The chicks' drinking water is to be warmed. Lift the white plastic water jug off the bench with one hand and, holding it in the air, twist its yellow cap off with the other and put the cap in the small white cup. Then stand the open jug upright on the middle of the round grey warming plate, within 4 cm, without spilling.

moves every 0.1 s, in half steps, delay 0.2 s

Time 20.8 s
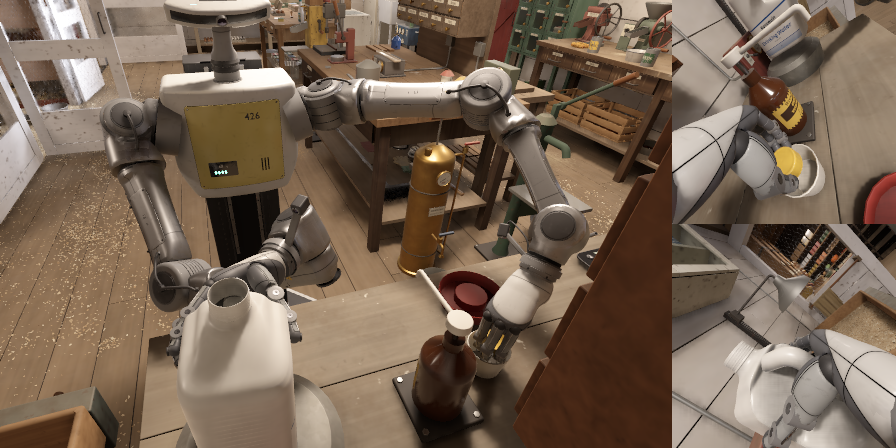C536 R471592320524505403403499476104t508486631i526619631m507615635r489615631e419642395 L572645360500600499570500571039t514480634i525426635m507423635r489430631e579563456

Rt494534501 Li500499500m500499500r500498500
Rt494534501 Lt500500499i500499500m500499500r500498500
Rt494534501 Lt500502500i499497500m500497500r500496500
Rt494534501 Lt499505500i499491500m500493500r500492500
Rt494534501 Lt499505500i500490500m500492500r500487500
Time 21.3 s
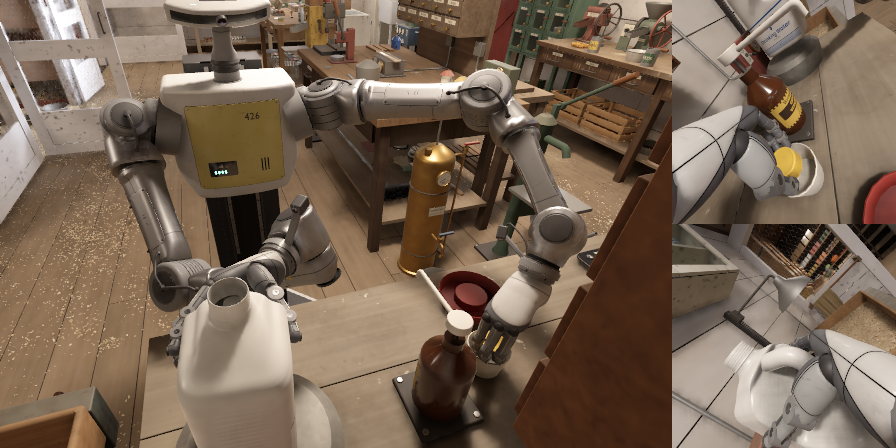C536 R471592320524505403403499476104t508486631i526619631m507615635r489615631e419642395 L572645360500600499570500571044t513482634i525423636m507421635r489428631e579563456

Rt494534501 Lt500502500m500495500r500488500
Rt494534501 Lm500499500
Rt494534501 Lt500499500
Rt494534501 Lt500499500
Rt494534501
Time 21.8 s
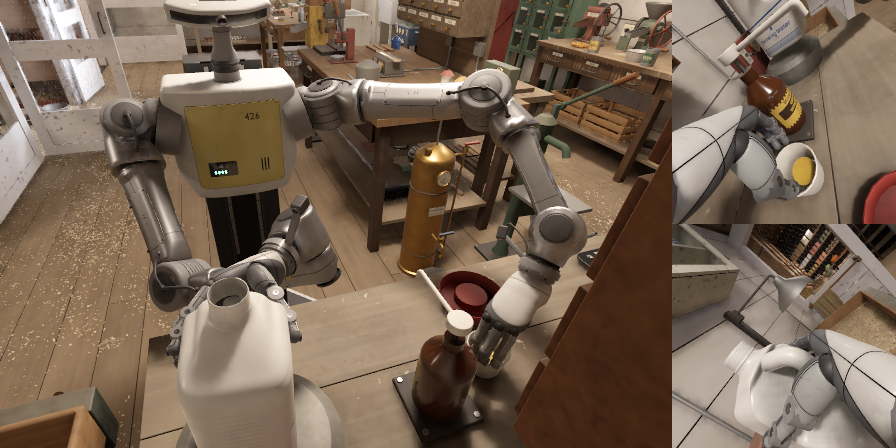C536 R471592320524505403403499476104t508486631i526619631m507615635r489615631e419642395 L572645360500600499570500571056t513485634i525413636m507413635r489413631e579563456

Rt494534501
Rt494534501
Rt494534501
Rt494534501
Rt494534501
Rt494534501
Rt494534501 L495496503
Rt494534501
Rt494534501
Rt494534501 L498496501
Rt494534501
R497500503t494534501 L497486503t500502500i500498500m500498500r500498500
R495510503t494534501 L496470507
